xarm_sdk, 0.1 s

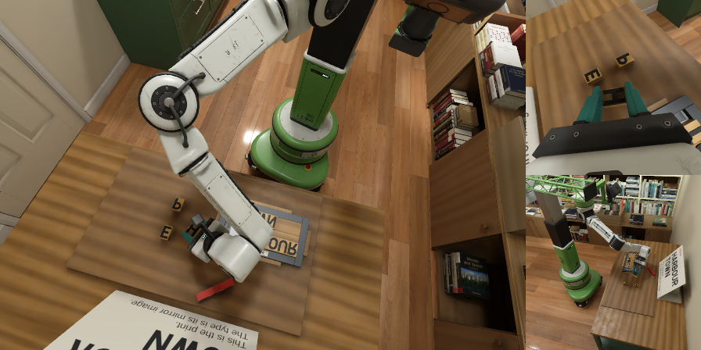R 814 -58 86, -7 -75 -65, -100 8 1, 41. Base. Camera 862 155 794, -38 -16 -91, -49 87 6
arm.set_servo_cartesian([814.1, -58.1, 85.8, 178.8, -49.1, -93.7])
arm.set_gripper_position(369)
base.move(0.0, 0.0, 0.0)

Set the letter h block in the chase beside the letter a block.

arm.set_servo_cartesian([793.1, -18.3, 95.1, 173.6, -49.2, -81.6])
arm.set_gripper_position(281)
